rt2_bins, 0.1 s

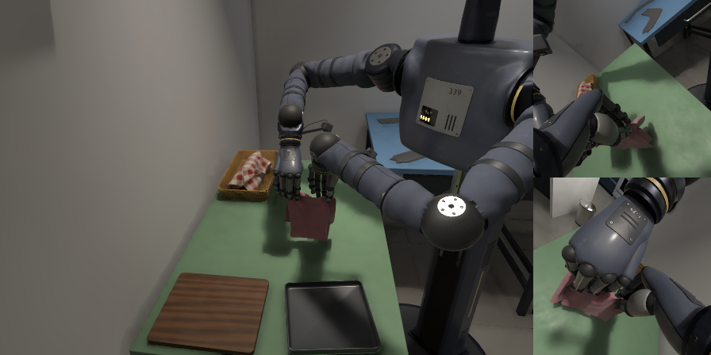R 395 -211 181, 0 0 -100, 58 81 0, 0, tips 15 39 126, 22 51 126, 3 49 126, -13 47 122, -27 49 110. L 320 -155 182, -1 -2 -100, 59 81 -2, 0, tips 15 -33 124, 22 -48 125, 4 -48 126, -13 -47 121, -28 -49 109. Camera 858 523 711, -40 -78 -48, -88 48 -5

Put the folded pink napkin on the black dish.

0 137 146 128 127 128 132 255 128 128 128 128 128 128 128 128 128 128 128 128 128 128 128 136 144 128 127 128 133 255 128 128 128 128 128 128 128 128 128 128 128 128 128 128 128
